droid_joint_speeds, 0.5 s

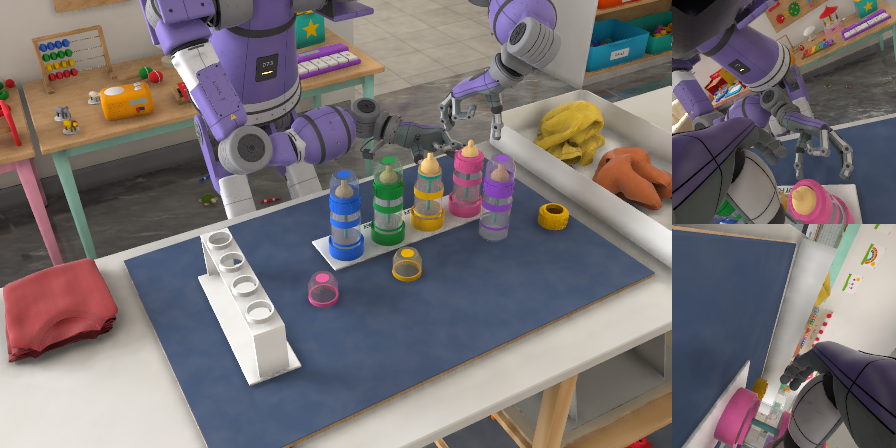R joints 59 -5 -93 91 -40 -60 -1, 402 253 80, 96 -1 -29, 1 100 0, 75, tips 15 1 124, 23 92 126, 6 91 125, -10 41 64. L joints 120 48 -99 77 125 -103 -121, 465 256 206, 1 0 -100, 88 48 1, 83, tips 16 2 124, 24 -96 126, 6 -95 125, -10 -41 64. Torso joints 420. Base. Camera 1401 -519 841, -73 36 -58, 47 88 -4

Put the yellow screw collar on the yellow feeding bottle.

[0.10, 0.62, 0.00, 0.54, 0.04, 0.15, 0.05, 0.22, 0.000, 0.000, 0.000, 0.002, -0.002, 0.000, 0.000, 0.000, 0.000, 0.000, -0.001, 0.003, 0.05, 0.04, 0.03, -0.71, 0.17, 0.14, 0.47, 0.14, 0.000, 0.000, 0.000, 0.000, 0.000, 0.000, 0.000, 0.000, 0.000, 0.000, 0.000, 0.000, 0.000, 0.000, 0.000, 0.000]
